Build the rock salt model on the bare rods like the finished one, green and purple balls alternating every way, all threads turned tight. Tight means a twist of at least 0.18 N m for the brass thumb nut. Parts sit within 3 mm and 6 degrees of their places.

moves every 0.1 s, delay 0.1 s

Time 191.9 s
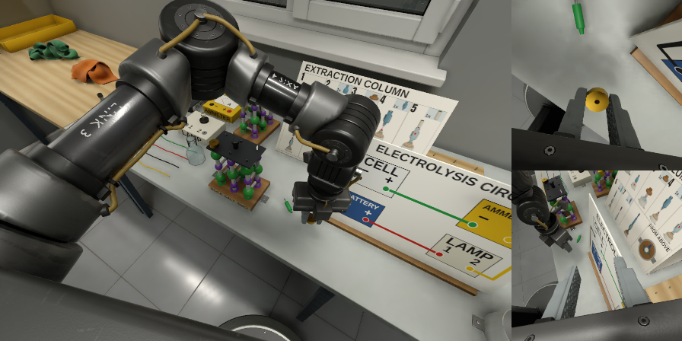C551 R599559304444564552568500573041e659542214 L534627317501600502600499501025e480534333 E513550

L474455521503454497500e468460500
L473461525502453500500e473462496
L472465529501453502500e478463492
L472471531499452504500e480468491
L472475532498453503500e481479495
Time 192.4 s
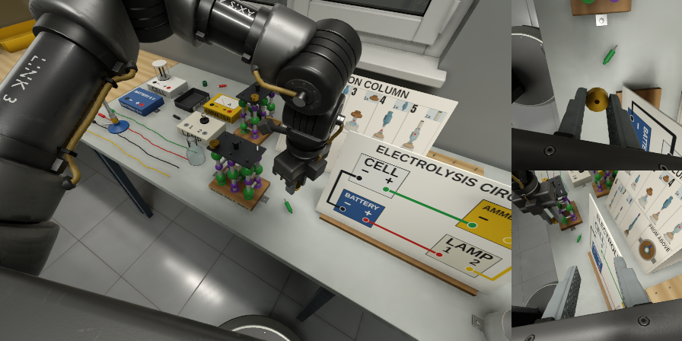C551 R599559304444564552568500573041e659542214 L520604329500600508564494577025e463511331 E513550

L473480531497453502500e480484497
L475485529497453501500e480492501
L479489527498453499500e480497502
L483491526499453498500e481496501
L485491525501453497500e481498502
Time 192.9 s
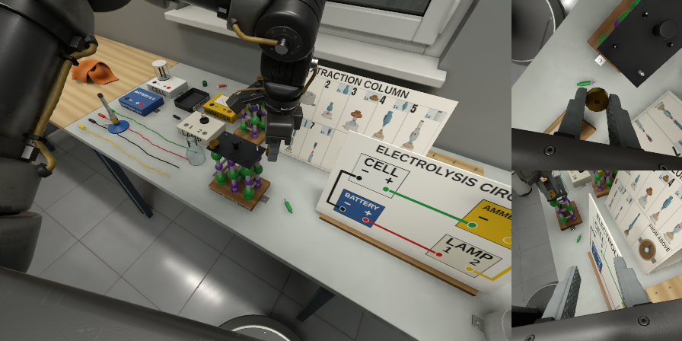C551 R599559304444564552568500573041e659542214 L509596343495600500494500600025e455507331 E513550

L485490524501454498500e481501504
L487493521502459498500e484505505
L490497517501466498500e488507505
L495504509501477499500e493508505
L498508504501485499500e497507504
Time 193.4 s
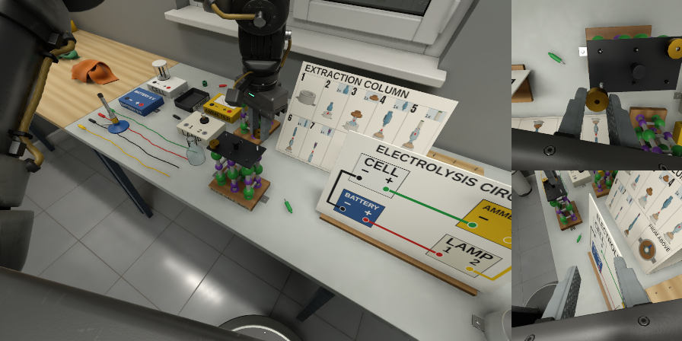C551 R599559304444564552568500573041e659542214 L502593354500600499425500567025e446509333 E513550

L500509501501493500500e499506503
L500508500
hold
hold
hold
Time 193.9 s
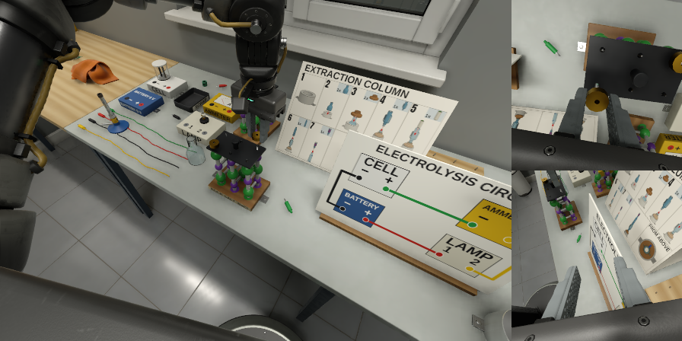C551 R599559304444564552568500573041e659542214 L502596355500600500419500559025e445511335 E513550

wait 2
L500507500499497500500
L500513501499495500500
L500513501
L500510501
L500508500
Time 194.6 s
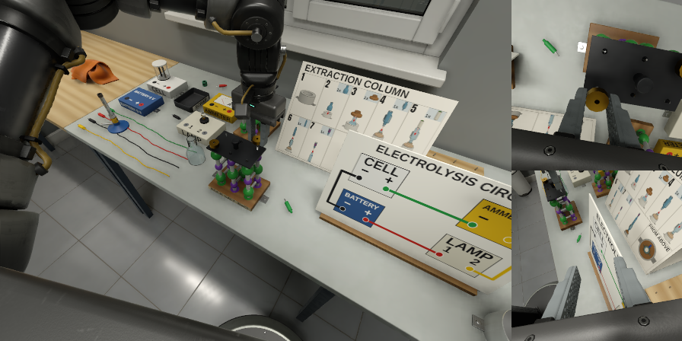C551 R599559304444564552568500573041e659542214 L502600355500600499417500556025e446514336 E513550

L500508499
L500508499
L500508500
hold
hold
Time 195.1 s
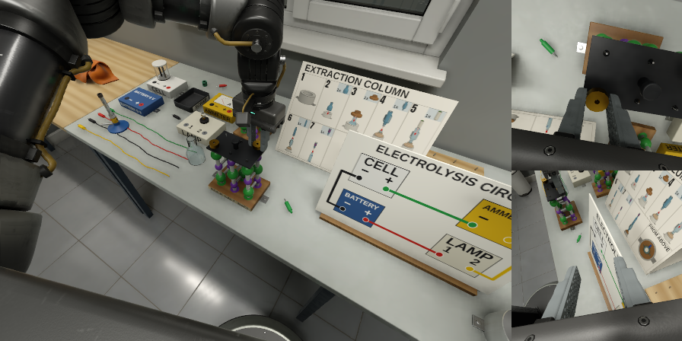C551 R599559304444564552568500573041e659542214 L502604355500600499417500556025e446517337 E513550

L500501499
hold
hold
L500501500500522499500
L500501500500545499500e502491496
L500501500500557500500
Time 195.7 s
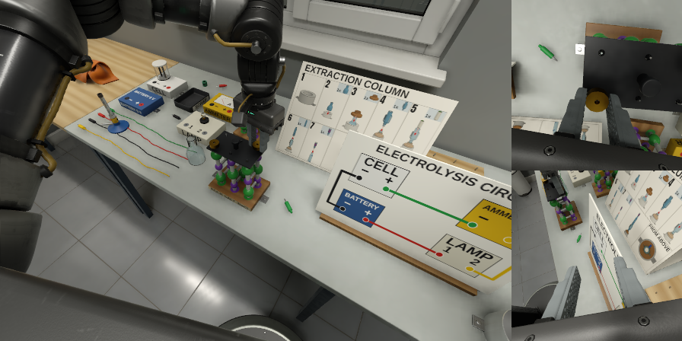C551 R599559304444564552568500573041e659542214 L502604355500600500429500570025e446516337 E513550

L500501500500559500500
L499501500500558500500
L499501501500558500500e505487493
L499501501500558500500
L499501501500558500500
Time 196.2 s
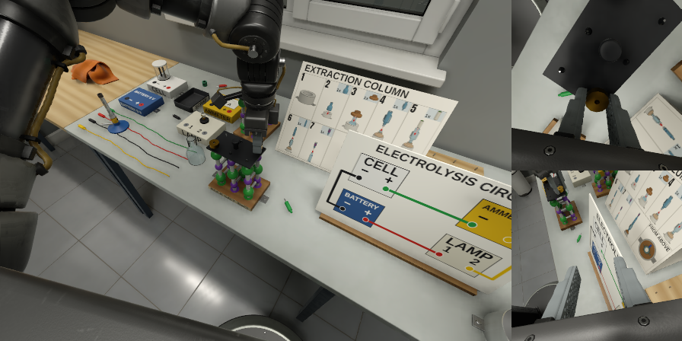C551 R599559304444564552568500573041e659542214 L502605355500600499532500595025e449509334 E513550

L499501502500558500500
L499501502500558500500
L500501502501558500500e503495497
L500500502501557500500e501499499
L500500503500558500500
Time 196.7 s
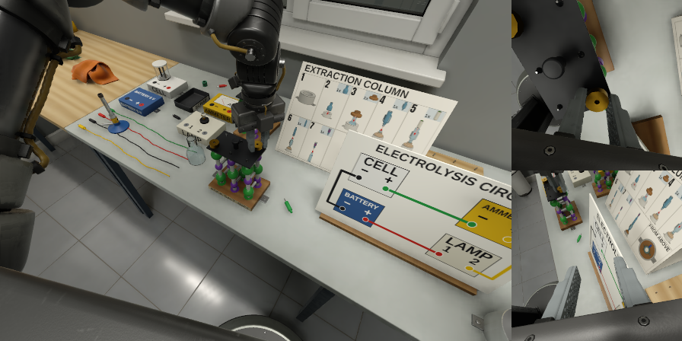C551 R599559304444564552568500573041e659542214 L502605355500600500597500523025e450506332 E513550

L500500503500558500500e500501501
L501500502500558500500
L501500501500557500500e499502501
L501500501500558499500
L500500501500558499500e498502501
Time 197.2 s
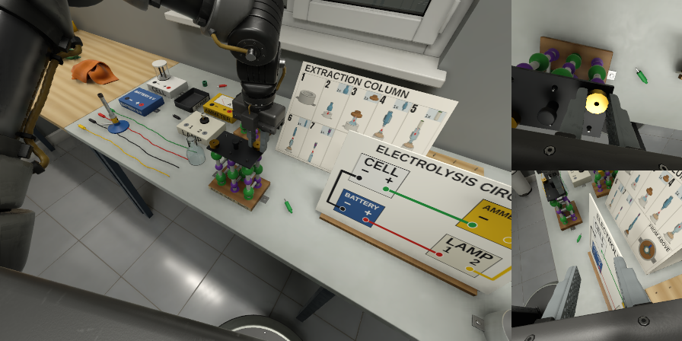C551 R599559304444564552568500573041e659542214 L502604355500600500571500430024e450506332 E513550

L500500501500558500500e499500501
L500500501500558500500e498502502
L500500501500559499500
L500500501500558500500e499501500
L500500501500558500500
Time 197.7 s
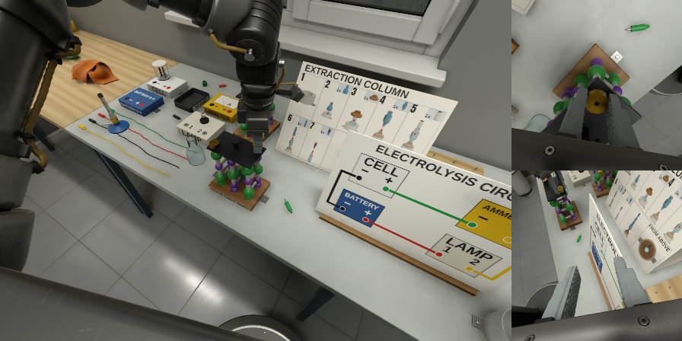C551 R599559304444564552568500573041e659542214 L502605355500600500488500401024e450506332 E513550

L500500501500558500500e499502501
L500500501500559500500
L500500501500554500500
L501500502500535500500
L501500502500515500500
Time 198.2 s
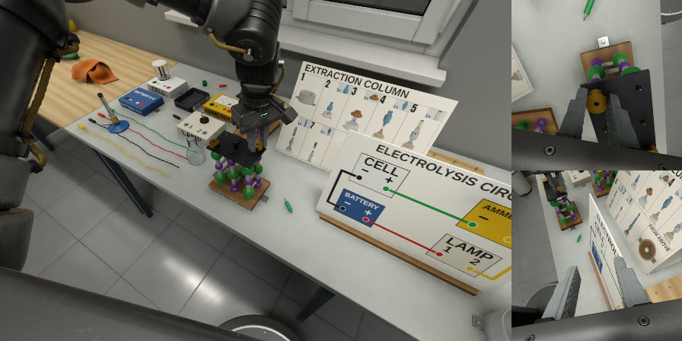C551 R599559304444564552568500573041e659542214 L502605355500600500411500453024e450505331 E513550

hold
hold
hold
L500500502500499500510
hold
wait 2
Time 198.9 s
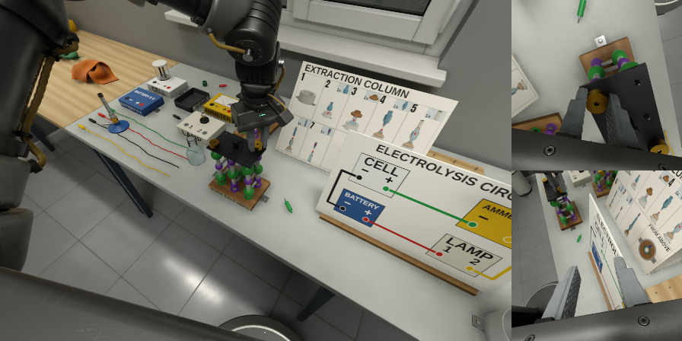C551 R599559304444564552568500573041e659542214 L502604355500600500409501460027e451505331 E513550

hold
L500500499
L500500499500488500500
L500500500500467500500
L500500500500449500500
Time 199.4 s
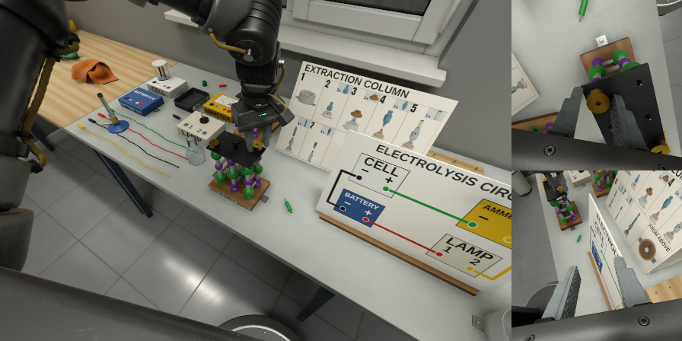C551 R599559304444564552568500573041e659542214 L502605355500600500414500449034e450506331 E513550

L500500500500443500500
L500500500500442500500
L500500500500442500500
L500500500500443500500
L500500500500443500500
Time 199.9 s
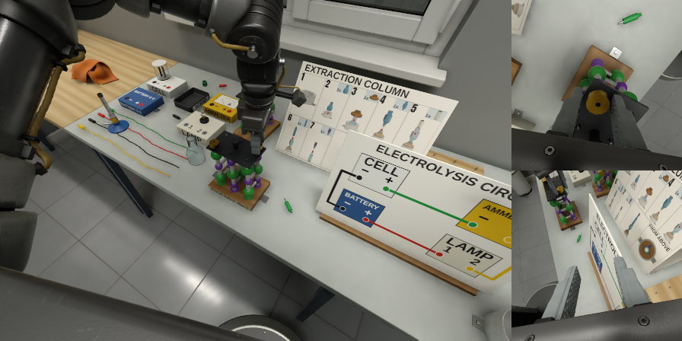C551 R599559304444564552568500573041e659542214 L502605355500600500485500401034e448511334 E513550

L500500500500442500500
L499500500500442500500
L499500500501442500500
L500500499500443500500e500501501
L500500499500443500500e502497499
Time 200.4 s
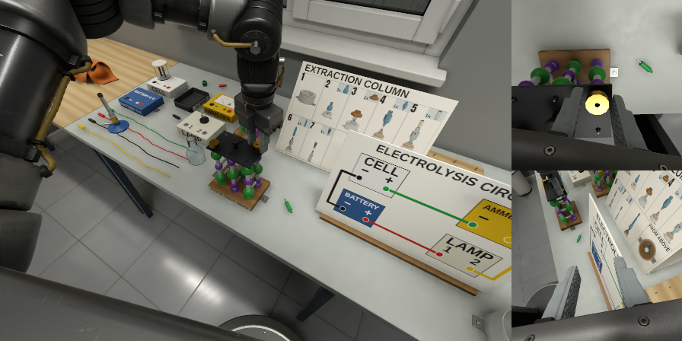C551 R599559304444564552568500573041e659542214 L502605355500600500576500435034e446517337 E513550

L500500500500443500500e502497499
L500500500500442500500e501501500
L500500500500443500500e501501500
L500500500500443500500e501498499
L500500500500442500500
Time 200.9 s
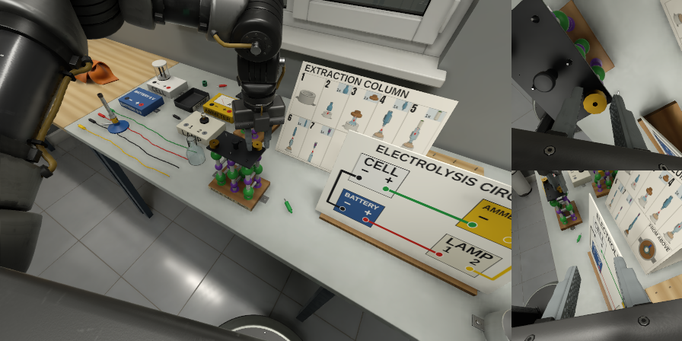C551 R599559304444564552568500573041e659542214 L502605355500600500593500538034e446516337 E513550

L500499499500442500500e501500500
L499500499500443500500e501498499
L499500500500443500500e501498499
L500500500500442500500e501500500
L500500500500441500500
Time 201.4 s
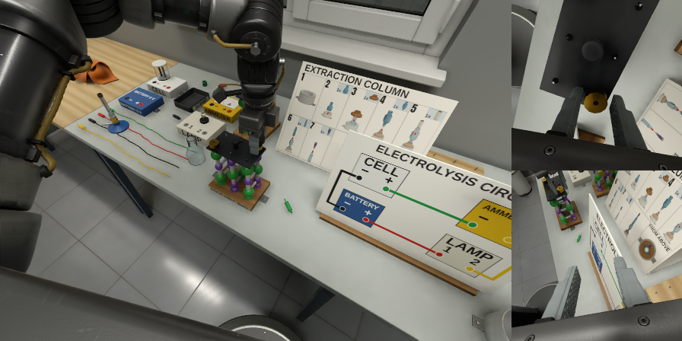C551 R599559304444564552568500573041e659542214 L502605355500600500528500596034e446516337 E513550

L500500500500442500500e501499500
L500500500500442500500
L500499500500443500500e499502501
L500500500500455500500e499502500
L499500500500476500500
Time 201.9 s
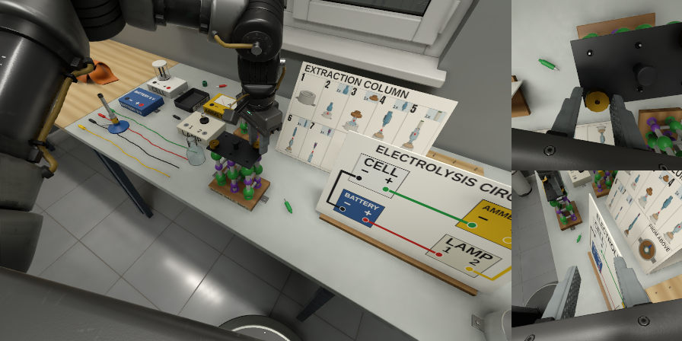C551 R599559304444564552568500573041e659542214 L502605355500600500433500574034e446517338 E513550

hold
L500499500500499500500
L500500500500500500467
hold
hold
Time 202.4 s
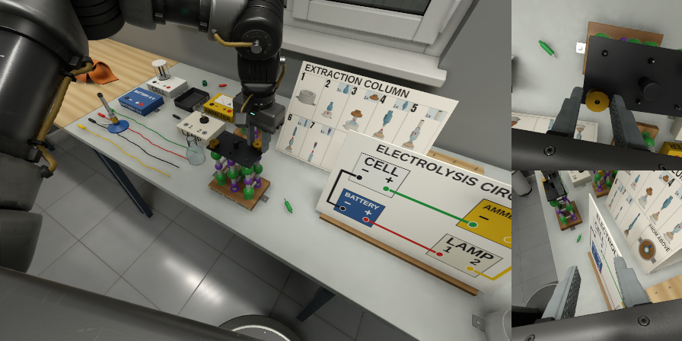C551 R599559304444564552568500573041e659542214 L502604355500600500419500558029e446517337 E513550

hold
hold
hold
L500500500500512500500
L500500500500534500500
L500500500500550500500e503490496
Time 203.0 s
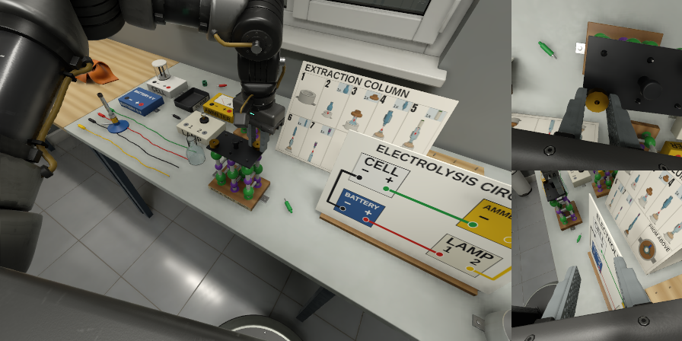C551 R599559304444564552568500573041e659542214 L502604355500600500426500567025e446516337 E513550

L500500500500557500500
L500500500500557500500e504487494
L499500501500557500500
L499500501500557500500
L499500501500558500500e506488493
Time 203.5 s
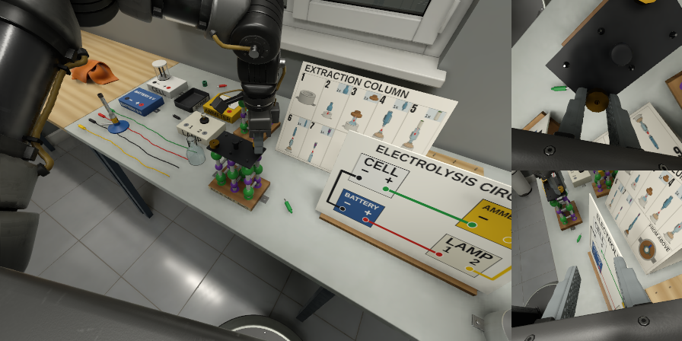C551 R599559304444564552568500573041e659542214 L502605355500600500504500600025e448512335 E513550

L499500501500558500500
L499500502500558500500
L500500502500558500500e504494496
L500500502500558500500
L500500502501558500500e501500500
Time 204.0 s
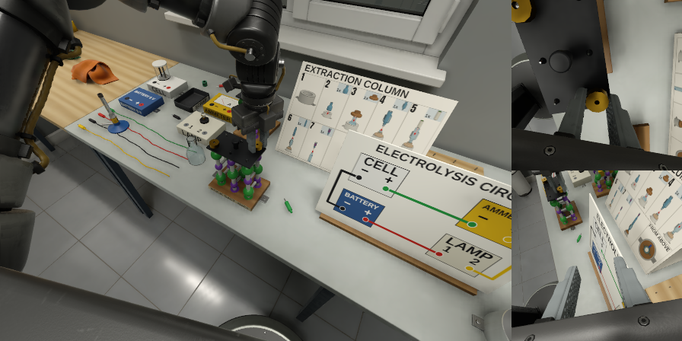C551 R599559304444564552568500573041e659542214 L502605355500600499592500540025e450506332 E513550

L500499503501557500500
L500499503501558500500e499502501
L501499503501558500500
L501499503500557500500e499502501
L501499503500557500500
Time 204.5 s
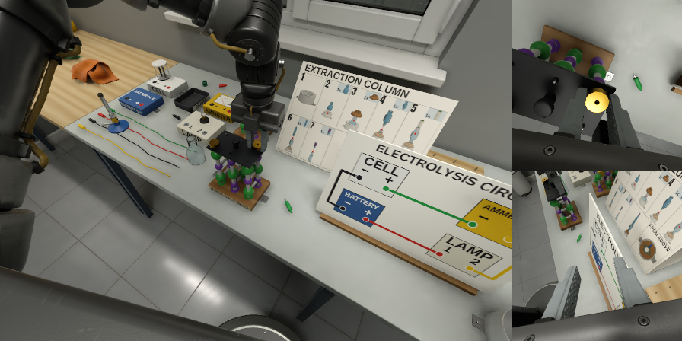C551 R599559304444564552568500573041e659542214 L502605355500600500588500452025e450506332 E513550

L502499502500558499500e500499500
L502499502501558499500e499499500
L502499502500557499500e498500501
L502499502500558499500e499500500
L502499501500558499500e499500500
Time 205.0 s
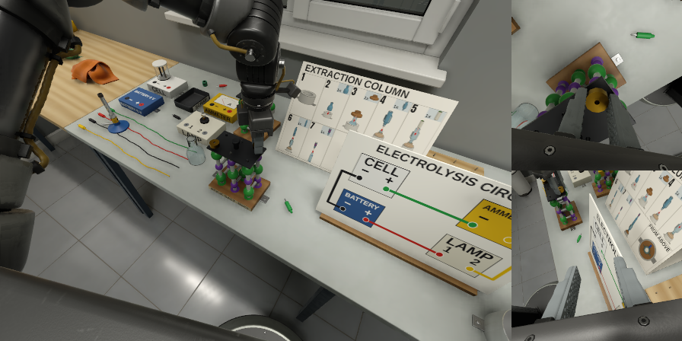C551 R599559304444564552568500573041e659542214 L502605355499600500508500400025e450506332 E513550

L502499501500557499500e499501500
L502499501500557499500e499501501
L502499500500557499500e500501501
L502499500500545499500
L502499500500524500500
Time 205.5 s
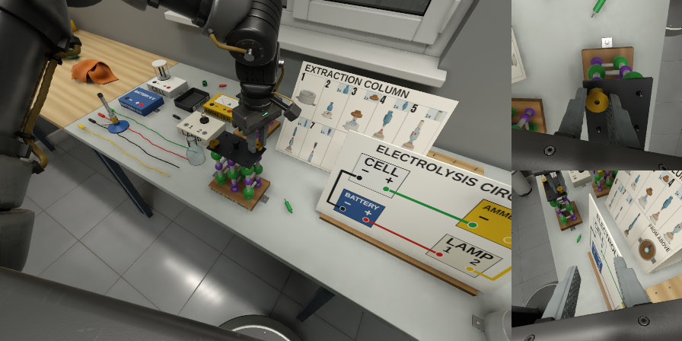C551 R599559304444564552568500573041e659542214 L502605355500600500420500441025e450506332 E513550

hold
hold
hold
L501499500500500500510
L501499500500500500508
hold
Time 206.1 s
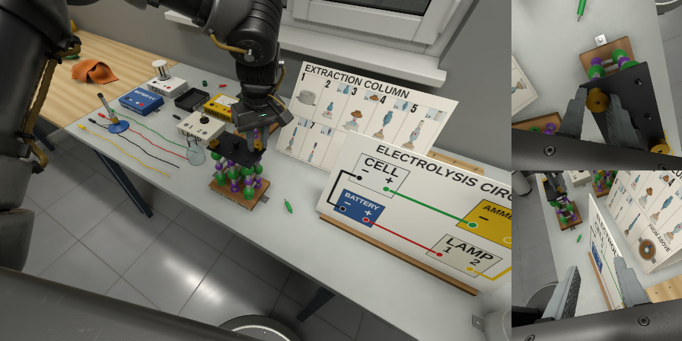C551 R599559304444564552568500573041e659542214 L502605355500600500409500459025e450506331 E513550

hold
L500500500500488500500
L500500500500466500500
L500500500500449499500
L500500500500443500500
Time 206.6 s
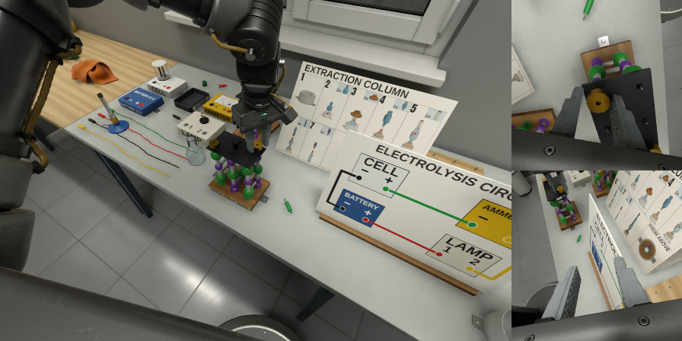C551 R599559304444564552568500573041e659542214 L502605355500600500419500442033e450507332 E513550

L499500500500443500500
L500500500500442500500
L500500500500442500500
L500500500500442500500
L499500500500443500500e497509504
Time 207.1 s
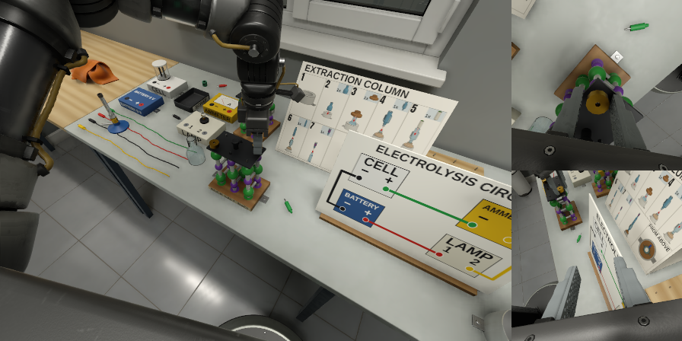C551 R599559304444564552568500573041e659542214 L502605355500600500515500401033e446514336 E513550

L500500500500443500500
L500500499500442500500e500505502
L500500499500442500500e501500500
L500500500501442501500
L500500500500443501500e502500500
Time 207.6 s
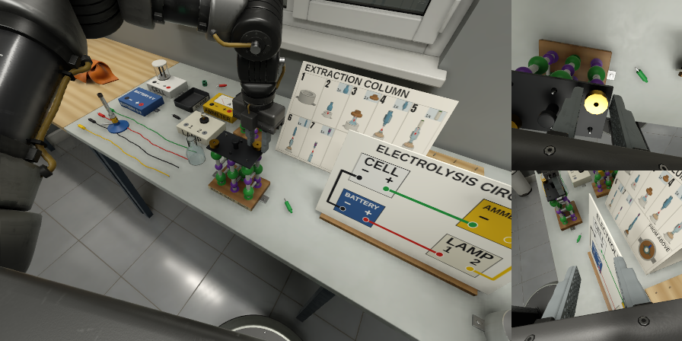C551 R599559304444564552568500573041e659542214 L502605355500600500592500460033e446516337 E513550

L500500500500443500500e500500500
L499500500500443500500e500497499
L499500500500443500500e500499500
L500500500500442500500e500499500
L500500500500442500500e500498499
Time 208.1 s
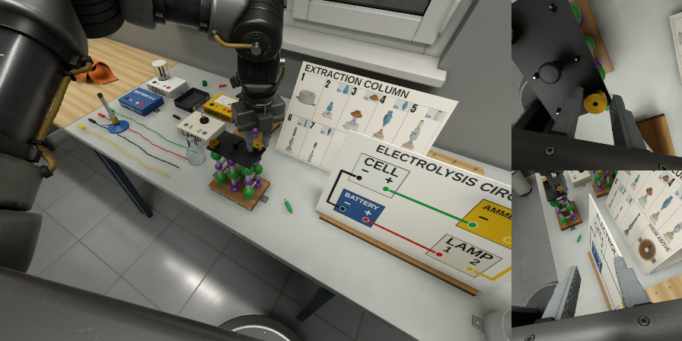C551 R599559304444564552568500573041e659542214 L502605355500600500583500555033e446516337 E513550

L500500500500442500500
L500499499500442500500e500499499
L500500499500442500500
L500500500500443500500e501498499
L500500500500443500500e500499500
